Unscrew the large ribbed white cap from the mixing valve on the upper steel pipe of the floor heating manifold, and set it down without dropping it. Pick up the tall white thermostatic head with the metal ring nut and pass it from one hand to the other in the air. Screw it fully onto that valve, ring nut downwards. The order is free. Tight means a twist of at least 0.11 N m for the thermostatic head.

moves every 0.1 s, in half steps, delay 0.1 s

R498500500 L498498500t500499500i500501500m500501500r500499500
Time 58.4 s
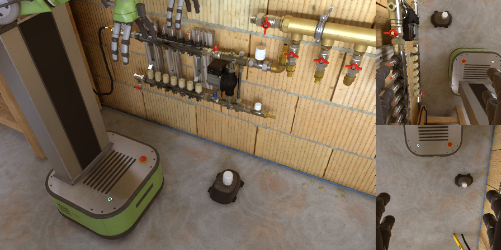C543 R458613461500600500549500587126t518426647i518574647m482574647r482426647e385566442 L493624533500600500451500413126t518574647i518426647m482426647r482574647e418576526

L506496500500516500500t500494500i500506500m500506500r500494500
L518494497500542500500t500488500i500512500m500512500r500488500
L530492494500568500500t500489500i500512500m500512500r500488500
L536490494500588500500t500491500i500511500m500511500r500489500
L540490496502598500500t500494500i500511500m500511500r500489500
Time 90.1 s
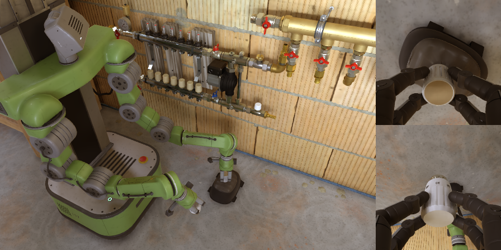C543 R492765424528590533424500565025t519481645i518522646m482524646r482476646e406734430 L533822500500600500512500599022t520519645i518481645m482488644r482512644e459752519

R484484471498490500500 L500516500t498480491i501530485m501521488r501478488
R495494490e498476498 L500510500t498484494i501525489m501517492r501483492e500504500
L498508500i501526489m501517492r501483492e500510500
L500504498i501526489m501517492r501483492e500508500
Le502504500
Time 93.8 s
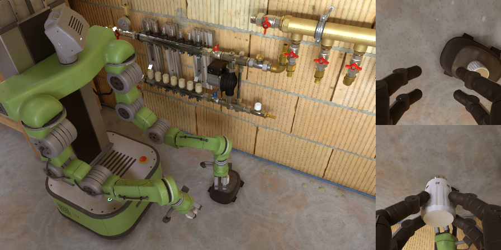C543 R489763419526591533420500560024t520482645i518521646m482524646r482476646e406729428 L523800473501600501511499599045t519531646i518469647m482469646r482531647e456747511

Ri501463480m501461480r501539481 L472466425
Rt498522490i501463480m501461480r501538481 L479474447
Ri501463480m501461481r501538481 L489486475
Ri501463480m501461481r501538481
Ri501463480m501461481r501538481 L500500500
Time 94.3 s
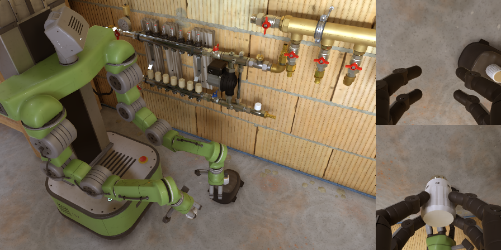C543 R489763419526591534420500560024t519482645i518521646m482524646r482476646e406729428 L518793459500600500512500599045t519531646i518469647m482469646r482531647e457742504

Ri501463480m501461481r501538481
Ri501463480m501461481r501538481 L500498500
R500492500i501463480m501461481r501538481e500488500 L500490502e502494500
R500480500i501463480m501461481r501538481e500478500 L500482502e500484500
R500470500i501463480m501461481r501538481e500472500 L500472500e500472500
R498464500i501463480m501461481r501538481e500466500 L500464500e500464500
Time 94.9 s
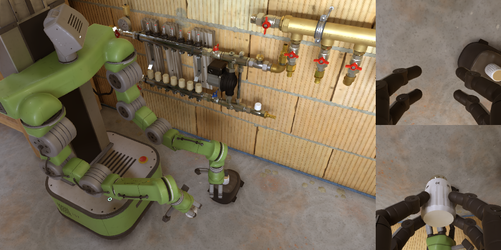C543 R489760419526591534420500560024t519482645i518521646m482524646r482476646e406727428 L518791459500600500512500599045t519531646i518469647m482469646r482531647e457741504

R498454500i501463480m501461481r501538481e500456500 L500454500e502456500
R500446500i501463480m501461481r501538481e502450500 L498446500e502452500
R500440500t498522491i501463480m501461481r502538481e504448498 L498440500e502448500
R500442502i501463480m502461481r502538481e502450498 L500444500e502450500
R498450502i502463480m502461481r502538481e500454500 L500452500e502454500
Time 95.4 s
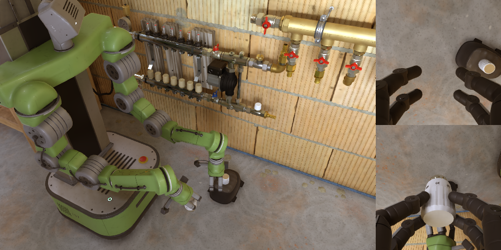C543 R489747419526591534420500560024t519481645i518521646m482524646r482476646e406715428 L518777459500600500512500599045t519531646i518469647m482469646r482531647e457729504

R498456500i502463480m502462481r502538481e500456500 L500456500e502456500
R500456500i502464480m502462481r502538481e500456498 L498456500e500456500
R500454500t498521491i502464481m502463482r502537482e502456498 L498454502e500456500
R498452500i502464481m502463482r502537482e502456500 L500454502e500456500
R498456500i502465481m502463482r502537482e500456500 L500458500e502456500
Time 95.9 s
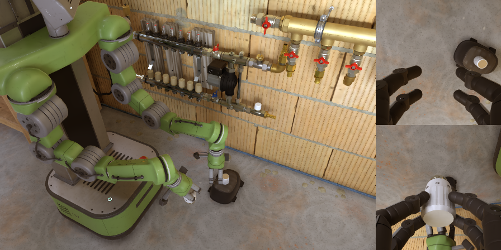C543 R489735419526591534420500560024t519481646i518521646m482524646r482476646e406703428 L518765459500600500512500599045t519531646i518469647m482469646r482531647e457717504

R500454500i502465481m502464482r502536482e500454500 L500454500e502454498
R500452500i502465482m502464483r502536483e502454500 L498452500e502454500
R498452500i502465482m502464483r502536483e502454500 L500452500e500456500
R498454500i502465482m502464483r502536483e500456500 L498456500e500456500
R498452500t498520492i502466482m502464483r502536483e502456500 L500454500e502454500
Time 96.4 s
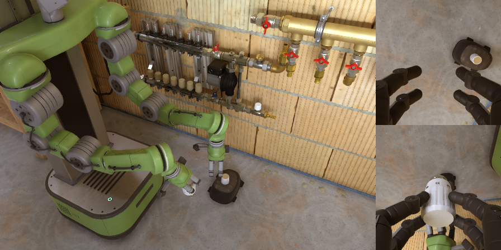C543 R489723419526591534420500560024t519481646i518521646m482524646r482476646e406691428 L518753459500600500512500599045t519531646i518469647m482469646r482531647e457705504

R500454502i502466482m502464483r502536483e502456500 L498456500e502456500
R500456502i502466482m502464483r502536483e500458500 L500456502e502458500
R498458500i502466482m502464483r502536483e500458500 L498458502e500460500
R498456500i502466482m502465483r502535483e500458498 L500456500e502458500
R498456500i502466482m502465483r502535483e502458500 L498458500e502458498
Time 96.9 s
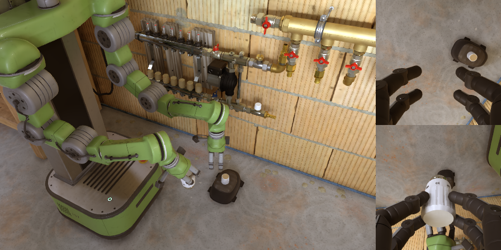C543 R489711419526591533420500560024t519481646i518521646m482524646r482476646e406679428 L518742459500600500512500599045t519531646i518469647m482469646r482531647e457693504

R500460500i502466483m502465484r502535484e502460500 L500460500e502460500
R500468500i502467483m502465484r502535484e500464500 L498468500e500464500
R498476502i502467483m502465484r502535484e500472500 L498476500e500470500
R498486502i502467483m502465484r502535484e498482500
Ri502467483m502465484r502535484e498494500 L500496502
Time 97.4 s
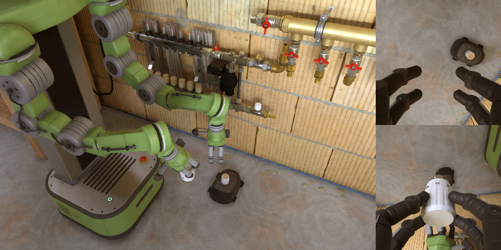C543 R489703419526591534420500560024t519481646i518521646m482524646r482476646e406670428 L518733459500600500512500599045t519531646i518469647m482469646r482531647e457683504

Rt498519492i502467483m502465484r502535484
Ri502467483m502465484r502535484
Ri502467483m502465484r502535484
R498496500i502467483m502465484r502535484
R498494500i502467483m502465484r502535484 L498494500
R498488500i502467483m502465484r502535484e502492498 L498488500e502492498
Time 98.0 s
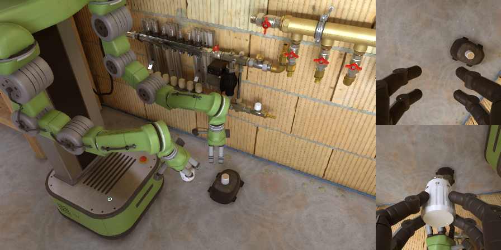C543 R489703419526591534420500560024t519481646i518521646m482524646r482476646e406669428 L518733459500600500512500599045t519531646i518469647m482469646r482531647e457683504

R500478500i502467483m502465484r502535484e502482498 L500480500e502482500
R500468500i502467483m502465484r502535484e502472498 L500470502e502472500
R498460500i502467483m502465484r502535484e502466498 L500460502e502466500
R498454500i502467483m502465484r502535484e502462498 L498454500e502462498
R498456500i502467483m502465484r502535484e502462498 L498456500e502460498
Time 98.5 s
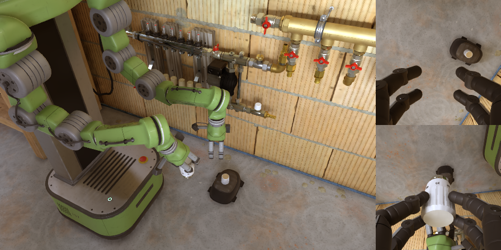C543 R489696419526591534420500560024t519481646i518521646m482524646r482476646e406663428 L518726459500600500512500599045t519531646i518469647m482469646r482531647e457677504

R498458502i502467483m502465484r502535484e502462500 L498460500e502460498
R498462502i502467483m502465484r502535484e502462500 L498462500e502462500
R500458500i502467483m502465484r502535484e502460498 L500460500e502462498
R500460500i502467483m502465484r502535484e502462498 L500460500e502462500
R498462500i502467483m502465484r502535484e502462500 L498462502e502464500
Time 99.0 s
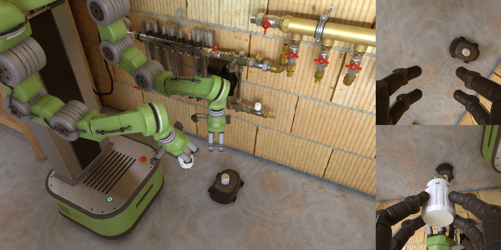C543 R489685419526591534420500560024t519481646i518521646m482524646r482476646e406653428 L518715459500600500512500599045t519531646i518469647m482469646r482531647e457667504

R498462502i502467483m502465484r502535484e500464500 L498464502e500464500
R498460500i502466483m502465484r502535484e502464500 L498462500e502464500
R498464500i502466483m502465484r502535484e502464498 L498464500e502464498
R498464500i502467483m502465484r502535484e502464500 L500464500e502464500
R498462502i502467483m502465484r502535484e502464500 L500464502e502464500
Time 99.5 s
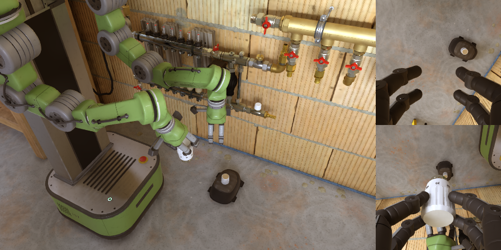C543 R489675419526591534420500560024t519481646i518521646m482524646r482476646e406643428 L518706459500600500512500599045t519531646i518469647m482469646r482531647e457657504

R498460502i502467483m502465484r502535484e502464500 L498460502e502464500
R498464500i502467483m502465484r502535484e502464498 L498464500e500464500
R498464500i502467483m502465484r502535484e502464498 L498464500e502464498
R500462500i502467483m502465484r502535484e502464498 L498462500e502464498
R500460502i502467482m502465484r502535484e502464498 L500462500e502464498
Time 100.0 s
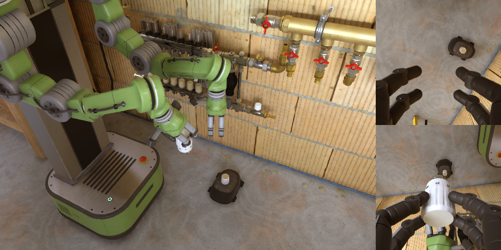C543 R489666419526591534420500560024t519481646i518521646m482524646r482476646e406634428 L518696459500600500512500599045t519531646i518469647m482469646r482531647e457647504

R498462502i502467482m502465484r502535484e502464500 L500464500e502464500
R498464500i502467482m502465484r502535484e500464500 L498464502e502466500
R498464500t498520492i502466483m502465484r502535484e502466498 L498464502e500466500
R498462500i502466482m502465484r502535483e502466498 L498464502e502466500
R498464500i502466482m502465484r502535484e502466500 L498466500e502466498
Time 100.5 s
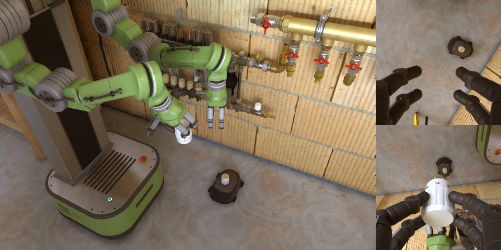C543 R489656419526591534420500560024t519481646i518521646m482524646r482476646e406624428 L518687459500600500512500599045t519531646i518469647m482469646r482531647e457638504

R498466500i502466482m502465484r502535484e502466500 L498466500e502466498
R498466502i502467483m502465485r502535484e502466500 L500466500e502466498
R498464502i502467483m502465485r502535484e502466500 L500464500e502466498
R498466500i502467483m502466485r502535484e502468498 L498466502e502468500
R498468500t498519492i502467483m502466485r502535484e502468498 L498468502e500468500
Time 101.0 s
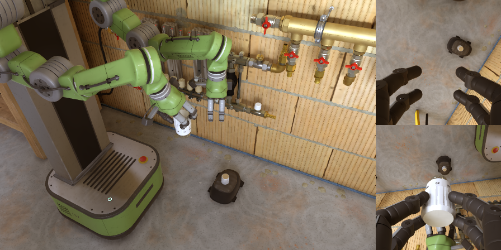C543 R489647419526591534420500560024t519481646i518521646m482524646r482476646e406615428 L518678459500600500512500599045t519531646i518469647m482469646r482531647e457629504

R498472500i502467483m502466485r502534484e500470500 L498474500e500470500
R498482502i502467483m502466485r502534484e500478500 L498482500e500476500
Ri502467483m502466484r502535484 Le502490500
Ri502467483m502465484r502535484e500498500 Le502498500
Ri502467482m502465484r502535484
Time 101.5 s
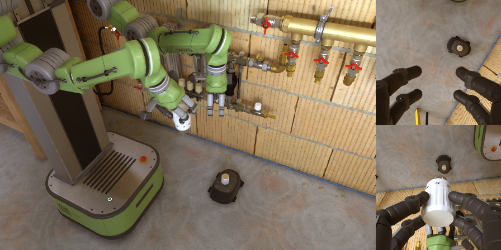C543 R489643419526591534420500560024t519481646i518521646m482524646r482476646e406609428 L518674459500600500512500599045t519531646i518469647m482469646r482531647e457623504

Ri502467482m502465484r502535484
Ri502467483m502465485r502535484
R504496502i502467483m502465485r502535484 L498496500498502496500t500504500i500496500m500496500r500504500
R518492509i502467482m502465484r502535484 L494490496495508488500t500507500i500493500m500493500r500507500
R537490518i502467482m502465484r502535484 L488482493491514478500r500507500
R553486525498500502500i502467483m502466485r502535484 L484476491488518471500
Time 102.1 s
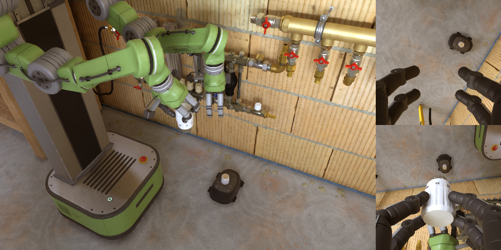C543 R492642420525591534420500560024t519481646i518521646m482524646r482476646e407609428 L518672458506600498515501599054t519536646i518465647m482465646r482535647e455624505

R566484529496500502500i502467483m502465485r502535484 L481472489486522465500
R572482530i502467482m502465484r502535484 L481470487484524461500
R572482530496502500500i502467482m502465484r502535484 L481470489484524461500
R572482530i502467483m502466485r502535484 L481470489484524463500
R568484529498500500500i502467483m502465485r502535484 L481472489484524463500
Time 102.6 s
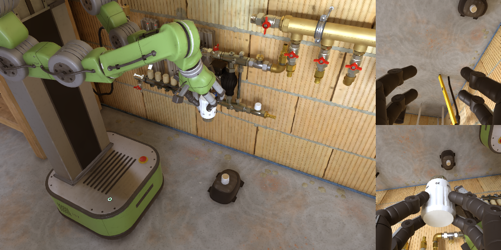C543 R510639427523592531420500560024t519481646i518521646m482524646r482476646e423604428 L514665454536591480537505593059t519538646i518463647m482462646r482538647e439632515

R555486523498500500500i502467482m502465484r502535484 L481472487484524461500
R539488518i502467482m502465484r502535484 L483472487482522461500
R518492509i502467483m502466485r502535484 L483470483482522461500
Ri502467483m502466485r502535484 L487464479480518459500
Ri502467482m502465484r502535484 L492456468478512459500
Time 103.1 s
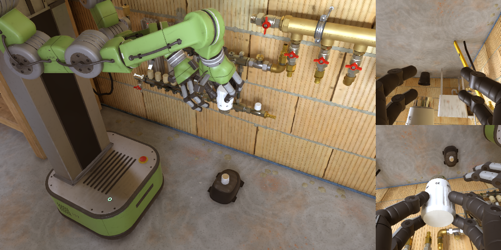C543 R521637432523593530420500560024t519481646i518521646m482524646r482476646e434599429 L511656450559569458557502582059t519538646i518463647m482462646r482538647e425637528

Ri502467482m502465484r502535484 L502452458476506461500
Ri502467483m502466485r502535484 L521456445476504469500
Ri502467483m502465485r502535484 L539464442481502477500
Ri502467482m502465484r502535484 L545478450
Ri502467482m502465484r502535484 L540490464496500496500
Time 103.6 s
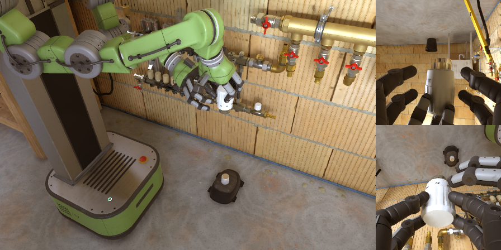C543 R521637432523593530420500561024t519481646i518521646m482524646r482476646e434599429 L516645437572542445561499579059t519538646i518463647m482462646r482538647e424640530

Ri502467483m502466485r502535484 L523496483
Ri502467483m502466485r502535484
Ri502467482m502465484r502535484
Ri502467482m502465484r502535484
Ri502467482m502466484r502535484
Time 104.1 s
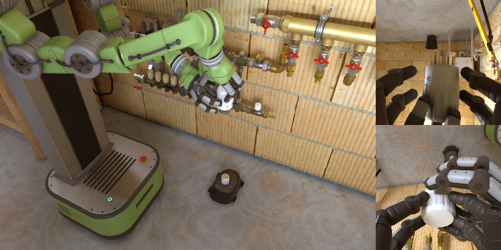C543 R521637432523593530420500561024t519481646i518521646m482524646r482476646e434599429 L521644433573540445561500579059t519538646i518463647m482462646r482538647e428640525

Ri502467483m502465485r502535484 Lt500499500i500501500m500501500r500499500
Ri502467482m502465484r502535484 Lt500493500i500507500m500507500r500493500
Ri502467482m502465484r502535484 L498498500t500488500i500512500m500512500r500488500
Ri502467482m502465484r502535484 Lt500488500i500512500m500512500r500488500
Ri502467482m502465484r502535483 Lt500498500m500509500r500498500
R498498502500500500500i502467482m502465484r502535483 Lt500489496i500515495m500514496r500483495
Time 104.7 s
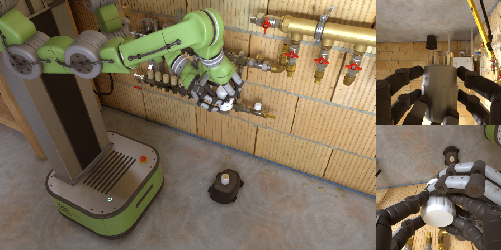C543 R521637432523593530421500561024t519481646i518521646m482524646r482475646e434599429 L521644433573541445561500580042t519531647i518472647m482471647r482532647e428640525

Ri502466482m502465484r502535483 Lt500477492i500528488m500528489r500467487
R498498502i502466482m502465484r502535483 Lt500469488i500535483m500535484r500458481
Ri502466482m502465484r502535483 Lt500471489
Ri502466482m502465484r502535483
Ri502466482m502465484r502535483 Lr500460483
Ri502466482m502465484r502535483
Ri502466482m502465484r502535483
Rt499518493i502469485m502468487r502532486
Rt499508497i501485494m501485495r501515495
Rt500499500i500501500m500500501r500500501
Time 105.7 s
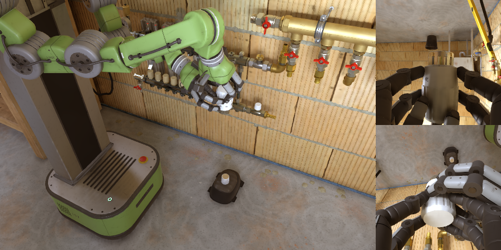C543 R521637432522593529420500561024t519481646i518521646m482525646r482476646e434598429 L521645433573541445561499579039t519530646i518475646m482474646r482530646e428640525

Rm500501500r500499500
Rt500498500i500501500m500501500r500498500
Rt500498500i500502499m500501499r500498499
Rt500496500i500504499m500502499r500496499
Rt499486501i500511500m500509500r500491500
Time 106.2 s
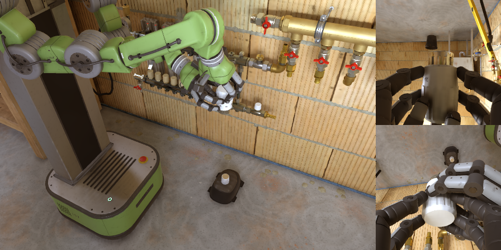C543 R521637432523593530421500561029t519478646i518524646m482528646r482473646e434599429 L521644433573541445561500580039t519530646i518475646m482474646r482530646e428640525

Rt499485500i500513500m500510500r500493500
Rt499491500i500513500m500506500
Rt500498500i500511500m500501500r500499500
Ri500509500m500497500
Ri500508500
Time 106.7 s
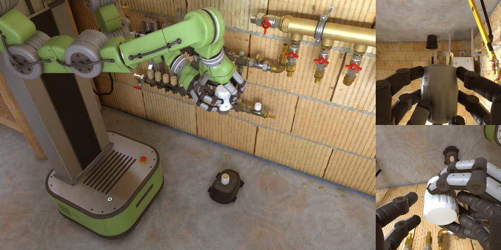C543 R522637432523593530420500561053t519465646i518534646m482536646r482466646e434598429 L520644433573540444561500579039t519529646i518474646m482474646r482529646e428640526

R492484494
R485460487
R472456465
R457468440i500504500
R446490427i500502501 L497498518500494500500
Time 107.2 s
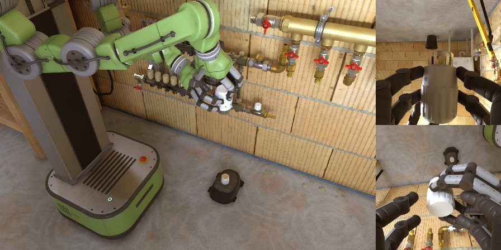C543 R518630427523593530421500561056t519466646i518537646m482534646r482466646e433596427 L521645433573540444561500579039t519529646i518474646m482473646r482529646e428640525

R438514419i500503501 L496500544500484500500
R436532429i500497500 L492504573500476502500
R435548443i500494500e453520486 L491506591498472500500
R434558455e448526495 L495508600500468500500
R434564463 L501508604500466500500
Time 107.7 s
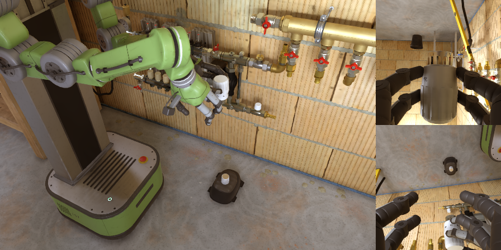C543 R502637409523592530421500561055t519466646i518536647m482534646r482466646e422600421 L519646450581541458545500589039t519529646i518474646m482473646r482529646e422639533

R434570467 L511508602500464500500
R434570469 L523506599500464498500
R434570469 L533506596500464498500
R434568469 L541504594500464500500
R443560473 L547504592502464500500
